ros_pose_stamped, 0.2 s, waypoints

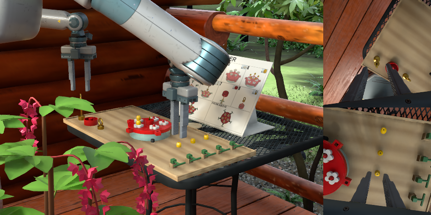R 493 -354 792, 0 0 -100, -39 -92 0, 32. L 571 131 876, 0 0 -100, 31 -95 0, 49. Camera -816 -1031 1292, 84 48 -27, 50 -87 0
right_pose: {position: {x: 0.4930, y: -0.3542, z: 0.7923}, orientation: {x: -0.980, y: 0.197, z: 0.002, w: 0.001}}
right_gripper: {position: 0.0320}
left_pose: {position: {x: 0.5710, y: 0.1306, z: 0.8761}, orientation: {x: 0.987, y: 0.158, z: 0.000, w: 0.002}}
left_gripper: {position: 0.0492}

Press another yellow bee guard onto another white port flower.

right_pose: {position: {x: 0.4929, y: -0.3553, z: 0.7897}, orientation: {x: -0.981, y: 0.196, z: 0.001, w: -0.001}}
left_pose: {position: {x: 0.5711, y: 0.1310, z: 0.8760}, orientation: {x: 0.988, y: 0.152, z: 0.001, w: 0.001}}
